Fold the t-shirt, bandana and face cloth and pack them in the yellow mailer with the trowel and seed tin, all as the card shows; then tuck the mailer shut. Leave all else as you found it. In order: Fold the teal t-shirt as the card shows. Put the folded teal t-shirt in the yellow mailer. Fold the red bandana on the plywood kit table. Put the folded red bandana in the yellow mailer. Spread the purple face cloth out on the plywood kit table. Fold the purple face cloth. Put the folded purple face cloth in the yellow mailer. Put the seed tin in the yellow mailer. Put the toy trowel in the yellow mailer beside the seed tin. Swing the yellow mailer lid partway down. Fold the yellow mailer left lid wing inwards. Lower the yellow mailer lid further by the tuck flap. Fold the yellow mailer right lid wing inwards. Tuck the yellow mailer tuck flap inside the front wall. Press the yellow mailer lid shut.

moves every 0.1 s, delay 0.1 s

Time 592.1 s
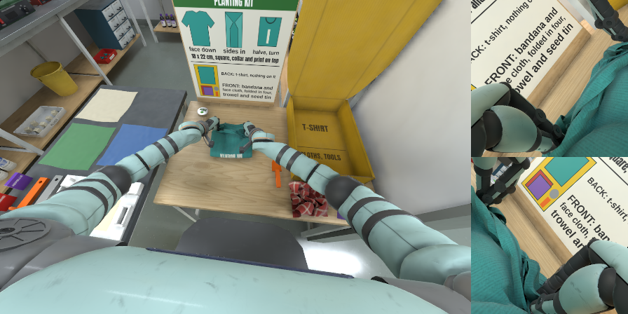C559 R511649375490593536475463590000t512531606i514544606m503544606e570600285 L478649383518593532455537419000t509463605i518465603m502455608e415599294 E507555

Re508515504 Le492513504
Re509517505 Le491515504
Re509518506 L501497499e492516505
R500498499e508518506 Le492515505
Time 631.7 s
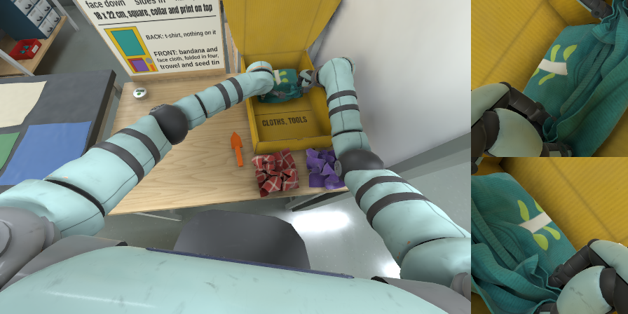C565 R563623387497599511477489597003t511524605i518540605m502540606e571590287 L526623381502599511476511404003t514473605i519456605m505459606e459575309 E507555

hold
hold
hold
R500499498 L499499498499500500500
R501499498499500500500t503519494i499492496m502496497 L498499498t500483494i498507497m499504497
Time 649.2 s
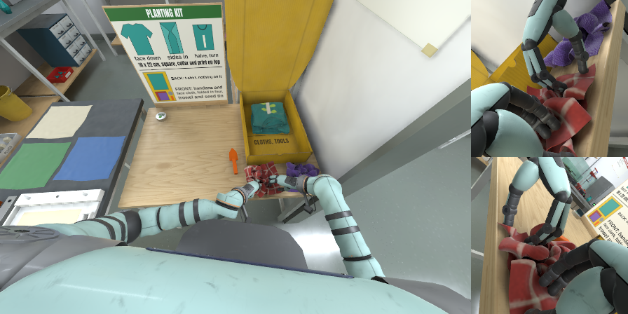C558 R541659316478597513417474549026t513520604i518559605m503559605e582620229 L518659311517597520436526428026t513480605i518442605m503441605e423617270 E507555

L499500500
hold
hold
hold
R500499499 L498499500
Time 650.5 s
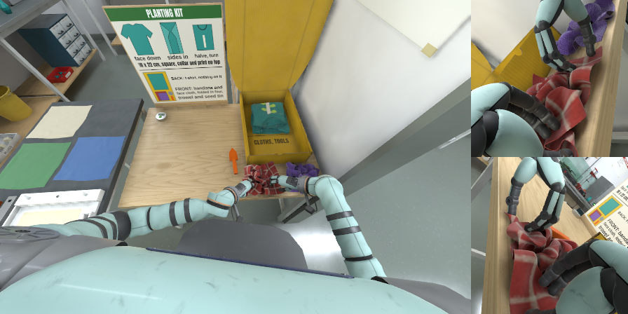C558 R542659316478597513417474549026t513520604i518559605m503559605e582620229 L510660312517597519436526428023t514477604i518442605m503441605e416615270 E507555

R502499499 L488501501t498506501
R501500499 L488502501t498507501
R501500499 L489502500
R502500499t500499501 L488502501t498508501
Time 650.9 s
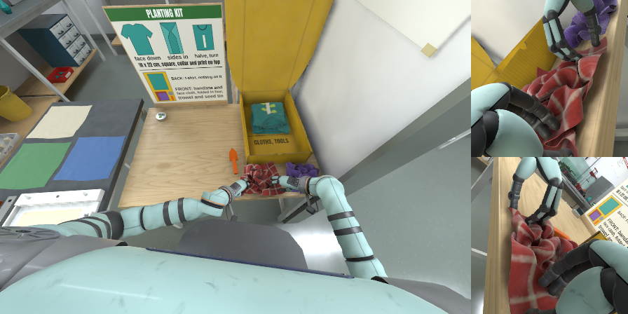C558 R543659316478597513417474549026t513521604i518559605m503559605e583619229 L507660313517597519436526428023t513477604i518442605m503441605e412614269 E507555

R502501500 L488502501t497509502
R502500500 L488502501t497510502
R502500500t499496501 L488503501
R501501500 L490503501t497511501
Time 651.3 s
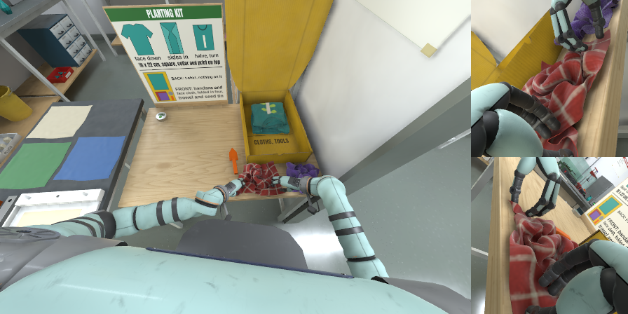C558 R544660316478597513417474549023t514523604i518559605m503559605e584619229 L501660313518597519436526428023t513477604i518442605m503441605e408612269 E507555

Rt498495501
Rt498494501 Lt497512501
Rt498493501 Lt497512501
Rt498492501 Lt497513501
R500500500501499501500 L499503500502501498500
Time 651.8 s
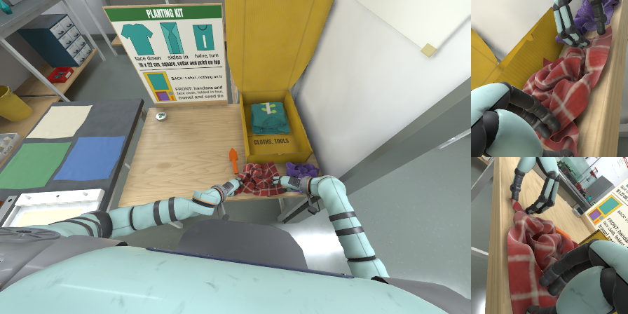C558 R544660316478597513417474550023t513523604i518559605m503559605e584619229 L500660314517597519436526428023t513478604i518442605m503441605e407611269 E507555

R501500499502497503500t498491501 L498502499505503496500t497514501
R501500499502496505500t498491501 L497502499508504494500
R501500499503495506500 L497502498509505492500t497513501
R501500499503494506500 L497502498510505491500
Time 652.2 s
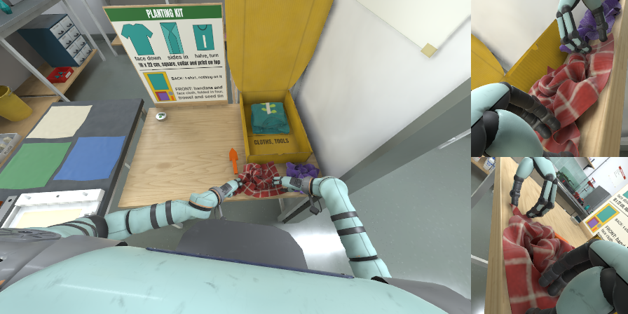C558 R544659315472595515416468545025t512521604i518559605m503559605e585619229 L500659313525593526435537433025t513480604i518442605m503441605e405611266 E507555

R501500499503494506500t499492501 L496502498510505490500
R501500499503495505500t499491501 L494502499508504491500
R501501500502497504500 L492502499506503494500
R501501501501498503500 L489503499504502496500t497513501
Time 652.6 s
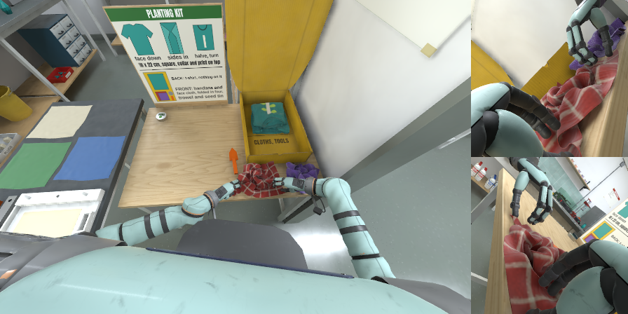C558 R545659315463592516416460537026t512521604i518559605m503559605e586618231 L498659313540585535437553443026t513480604i518442605m503441605e403612256 E507555

L488503499502501498500
R500501500 L487503499
L487502500
L487502500
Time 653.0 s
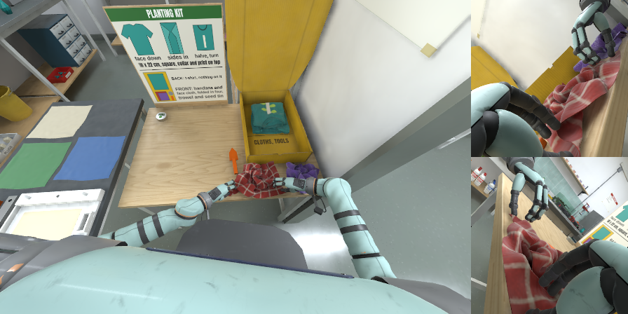C558 R545659315461591516416458535026t512521605i518559605m503559605e586618231 L493659312542583537437556446025t512479604i518442605m503441605e401612249 E507555

Rt500491500 L487503500t498515501
L488503500
L489502500
L492502500
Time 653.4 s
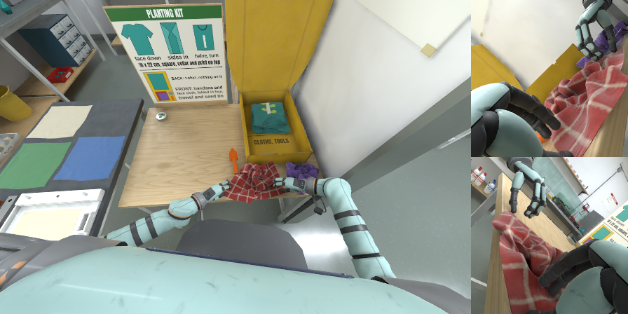C558 R545659315461591516416458535027t512520604i518559605m503559605e586618231 L489659312543583537438556446024t513478604i518442605m503441605e398610246 E507555

Rt500492501 L494503501t498516501
L496503501
hold
Rt501493502 Lt497517501
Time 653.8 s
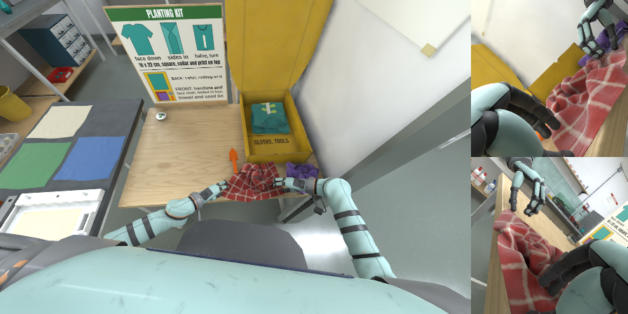C558 R545659315461591516416458535027t512519604i518559605m503559605e586618231 L487659312543583537438556446025t513479604i518442605m503441605e397609245 E507555

hold
Lt496517501
R499502501500500499500 L500502500499501502500
R499502501499500497500 L501502501497503504500t496518500
R498502501497500495500 L501503502495505506500e486485543
R498502501496501493500 L501504502493506509500t498517500
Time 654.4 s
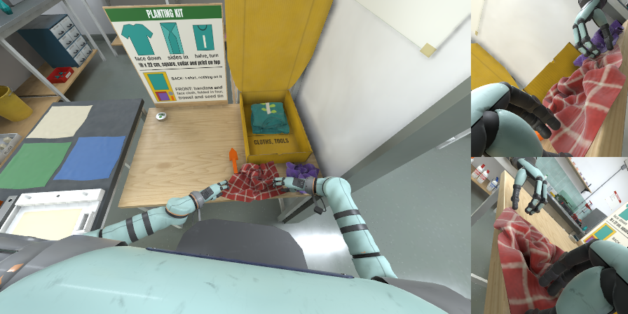C558 R545659315465592515415461536026t513520605i518559605m503559605e586618232 L487659312540585533434552446026t511480605i518442605m503441605e395607251 E507555

R498503501496501491500 L501504502492507511500
R498503501496501491500 L501504501491508512500t499516501
R498503501496501491500 L502505501491509513500
R498503501496501490500 L502505501492509513500t500516501
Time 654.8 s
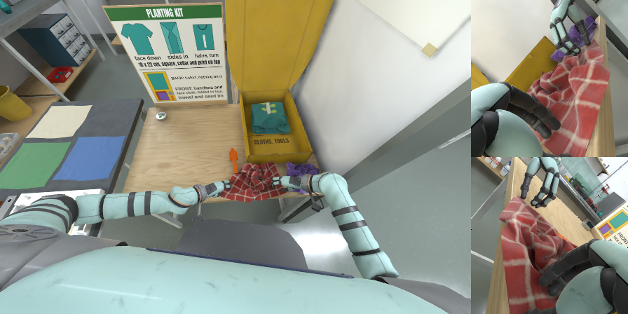C558 R544659315477597510411475539026t513520605i518559605m503559605e588618233 L488659312528594519421534449027t511481604i518442605m503441605e391597275 E507555

R499503501496501490500 L501505500492508513500
R499503500496501491500t500493500 L501505499492508513500t500515501
R499502500496501492500 L500505499494507512500
R499502500497500493500 L499505500496506510500t501512500
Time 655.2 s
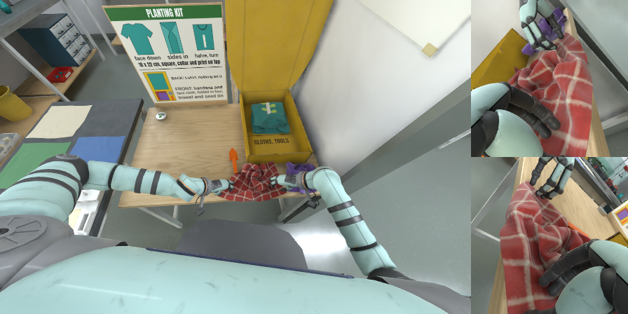C558 R544660315490599505410489541028t513519605i518559605m503559605e589617236 L488660311513599507412515455029t511483605i518442605m503441605e397585296 E507555

R499502500498500495500t500496500 L499505499497504507500t501510500
Rt500505500i500498500m500498500 L499504499498502504500t501508500
R500501499499500499500t500513498i500494499m500496499 Lt501505500
Rt501519496i499491498m500495499 L499503499499501500500t501503500
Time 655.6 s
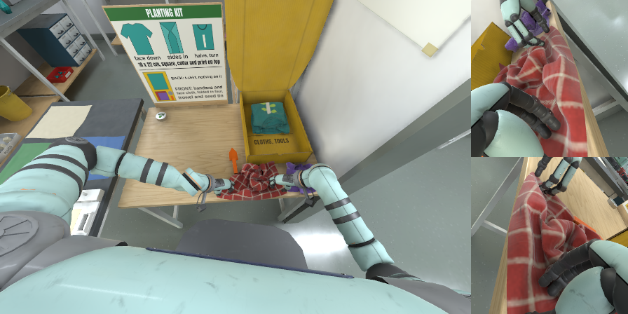C558 R544660315498600501409498542028t513518605i518558605m503558605e589617238 L488660311502600501408502460034t512488605i518442605m503441605e403579304 E507555

Rt501515496m500495499 Lt501501501
Rt500505499i500497500m500497500 Lt501499501
Rt500498501i500500501 Lt502498501
Rt499495502i500502501 Lt502497500
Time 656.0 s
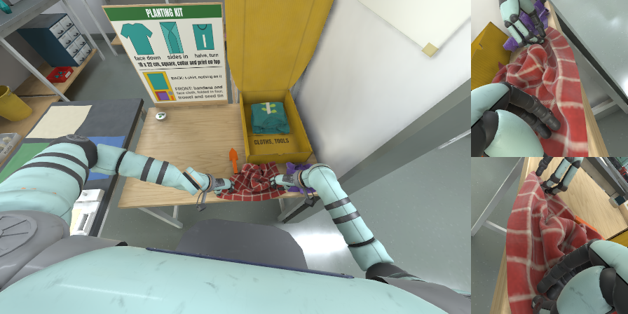C558 R544661315498600501409498542006t514533601i517550603m503553604e589617238 L488660311501600500408501461033t512487605i518442605m503441605e403578305 E507555

L499502499t502496500
R500500500t499497501m500499501 L500501499t502495500
Rt500497501m500500501 L500501499t502494500
Ri501502501 Lt502493499
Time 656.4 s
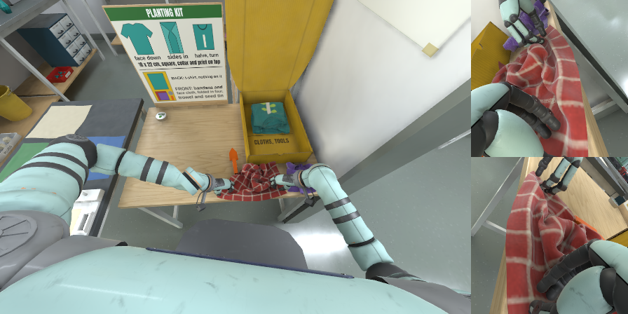C558 R544661315498600501409498542010t513529603i517551604m503552604e589617239 L488660311501600500408501461031t513485605i518442605m503441605e403578305 E507555

Lt501493499
Rt500498501 Lt501494499
hold
hold
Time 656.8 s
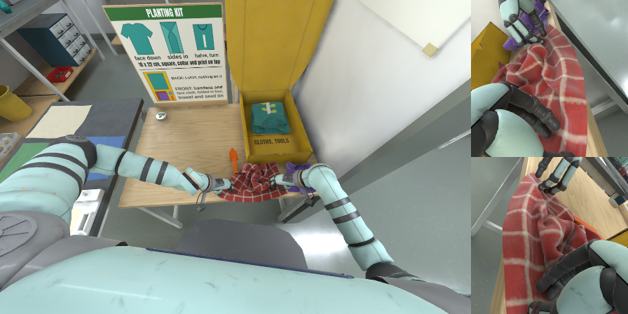C558 R544660315498600501409498542012t513528604i518552605m503552604e589617239 L488661311501600500408501461025t514479604i518442605m503441605e403578305 E507555

Rm500500501 Lt500497500m500501500
Rt500503499i500498500m500498500 L501500500t499495500i500504500m500505500
R499500500t500507498i499495499m500497500 Lt499496500
Rt501510497i499493498m500496499 L502500500t499496500i500505500m500505500
R499500500 L502500500t500496500i500505500m500505500
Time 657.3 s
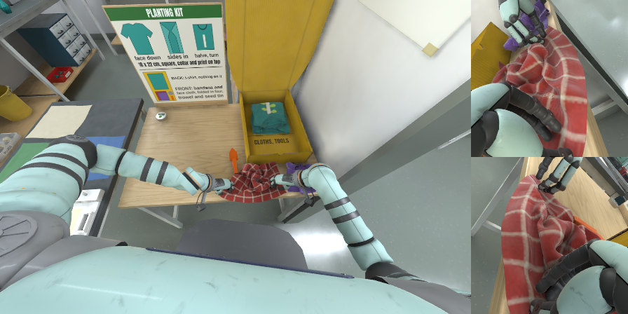C558 R544660315498600501409498542008t513530603i518550605m503550604e589617239 L488661311502600500408502461019t513476604i518445605m503445605e403579305 E507555

R498500500t501506498i500496499m500497499 L502500500t500496500i500505500m500505500
Rt500503499m500498500 Lt500496500i500505500m500505500
R499500500t500503499 L502500500t500496500i500505500m500505500
R498500500i500497499m500499500 L502501500t500496500i500505500m500505500
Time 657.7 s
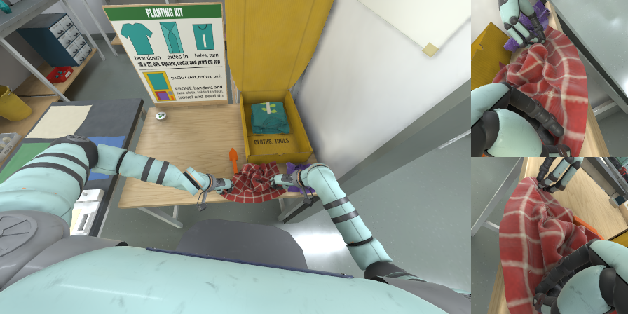C558 R543661315498600501409498542000t514536602i517546603m503547603e588617239 L489660311502600500408502461009t513472604i518450605m503450605e404579305 E507555

R498501500t500504499m500499500 L502501500t500495500i500505500m500505500
Lt500495500i500505500m500505500
L501500500t500495500i500506499m500505500
R499501500m500499500 L501501500t500494500i500506499m500506500
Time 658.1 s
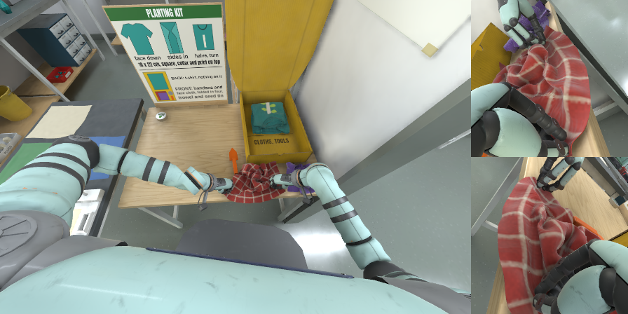C558 R543661316498600501409498542000t513536602i517545603m504545603e588617240 L489660312502600500408502461000t513467605i518456606m503457606e404579306 E507555

Lt500494500
Lt500492499
Lt500492497i499504498m500503498
Ri500497499 Lt501485496i499508497m501504498
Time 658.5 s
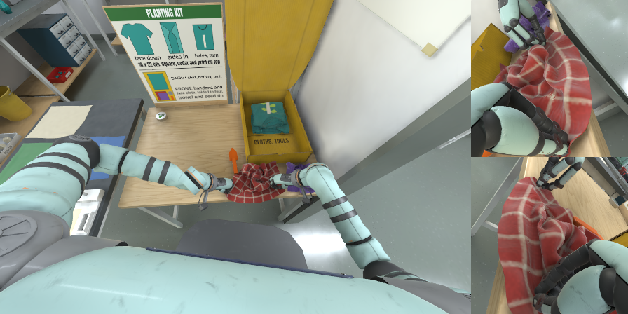C558 R542661316498600501409498542000t513536602i517545603m503545603e588617240 L490660312502600501408502461000t512466606i518459605m503461606e404579306 E507555

Lt502482493i498511495m501505497
Lt502482494
Li497509496
hold
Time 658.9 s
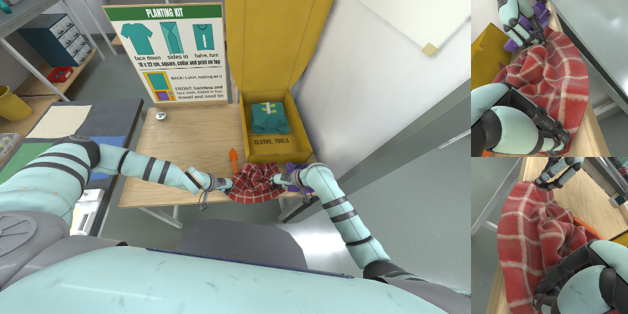C558 R542661316498600501409498542000t513536602i517544603m503545603e588617240 L490661312502600501408502461000t512461605i521462604m504462605e404579306 E507555

hold
R500499499 L500499499
R500497499t500501500i500501500m500502501 L500497499t502492497i497505498m500500499
R499495500t500491502i500509502m500510502 L500494500t501507500i499493501m499491501
R499493499t499481503i500516502m500515502 L500493499t501520500i500478502m500481501
